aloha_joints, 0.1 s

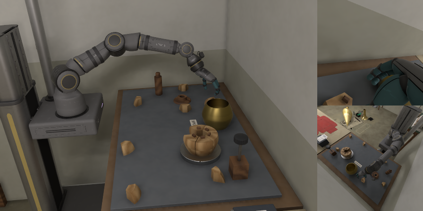R joints -28 61 -47 55 19 46 60, 697 19 107, 18 17 -97, 60 -80 -3, 55, tips 12 5 105, 18 73 105, 4 73 105. Torso joints 459. Base. Camera 419 -1230 694, 2 89 -46, 100 -6 -5
[-0.492, 1.060, -0.814, 0.953, 0.328, 0.796, 1.047, 0.69, 0.012, 0.005, 0.105, 0.018, 0.073, 0.105, 0.004, 0.073, 0.105, 0.459, 0.000, 0.000, 0.000]

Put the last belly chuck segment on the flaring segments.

[-0.497, 1.132, -0.789, 0.911, 0.336, 0.762, 1.074, 0.69, 0.013, 0.004, 0.105, 0.018, 0.073, 0.105, 0.004, 0.074, 0.105, 0.459, 0.000, 0.000, 0.000]
